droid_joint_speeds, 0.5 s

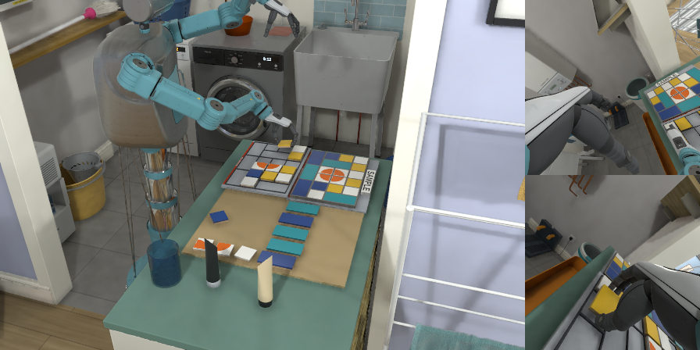R joints 59 0 -82 65 9 -80 87, 562 -6 63, 17 -9 -98, 95 -26 19, 49, tips 15 14 124, 21 77 126, 4 78 125. L joints 103 9 -54 72 55 -108 49, 538 62 497, 0 0 -100, -100 0 0, 96, tips 15 12 123, 21 -106 124, 4 -106 125. Torso joints 496. Base. Camera 550 -1942 1084, -4 85 -52, 100 4 -1

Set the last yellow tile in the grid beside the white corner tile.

[-0.01, -0.02, -0.01, -0.06, -0.01, 0.04, 0.01, 0.65, 0.000, 0.000, 0.000, 0.000, 0.000, 0.000, 0.000, 0.000, 0.000, 0.00, 0.00, 0.00, 0.00, 0.00, 0.00, 0.00, 0.00, 0.000, 0.000, 0.000, 0.000, 0.000, 0.000, 0.000, 0.000, 0.000, 0.000, 0.000, 0.000, 0.000]
